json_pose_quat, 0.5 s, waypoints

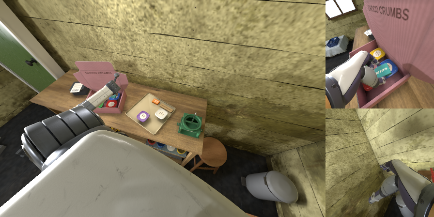R 327 -483 396, 87 32 -36, 44 -84 33, 96, tips 15 -12 123, 21 106 124, 4 106 125, -13 107 122, -28 104 102. L 368 707 113, 35 16 -92, 39 -92 -1, 21, tips 15 -22 124, 15 -72 125, 6 -45 63, -10 -42 56, -22 -42 51. Base. Head 36 54. Camera 109 42 753, 47 34 -81, 58 -81 0
{"right": {"position": [0.327, -0.483, 0.396], "rotation": [0.002, 0.774, 0.287, 0.564], "gripper": 0.096, "thumb": [0.015, -0.012, 0.123], "index": [0.021, 0.106, 0.124], "middle": [0.004, 0.106, 0.125], "ring": [-0.013, 0.107, 0.122], "little": [-0.028, 0.104, 0.102]}, "left": {"position": [0.368, 0.707, 0.113], "rotation": [0.045, -0.962, -0.192, -0.189], "gripper": 0.021, "thumb": [0.015, -0.022, 0.124], "index": [0.015, -0.072, 0.125], "middle": [0.006, -0.045, 0.063], "ring": [-0.010, -0.042, 0.056], "little": [-0.022, -0.042, 0.051]}, "base": [0.000, 0.000, 0.000], "head": [0.620, 0.951]}

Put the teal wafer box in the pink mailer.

{"right": {"position": [0.327, -0.483, 0.397]}, "left": {"position": [0.383, 0.751, 0.079], "rotation": [0.060, -0.937, -0.288, -0.188], "gripper": 0.006, "thumb": [0.016, -0.032, 0.123], "index": [0.016, -0.063, 0.123], "ring": [-0.011, -0.042, 0.056], "little": [-0.021, -0.041, 0.051]}}
